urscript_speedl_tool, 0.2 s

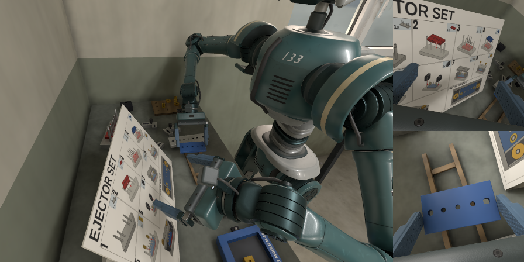R 20 506 619, 12 81 -57, -98 1 -19, 104. L -15 331 279, -72 40 56, 49 -28 83, 110. Base. Camera 1424, 4 58 81, 100 -7 0

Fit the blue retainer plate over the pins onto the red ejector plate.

speedl(in_tool([0.009, 0.088, -0.080, -0.44, -0.01, 0.55]), a=5) # right
rq_move(38) # right
speedl(in_tool([0.000, 0.000, 0.000, 0.00, 0.00, 0.00]), a=5) # left
rq_move(0) # left
set_base([0.000, 0.000, 0.00])
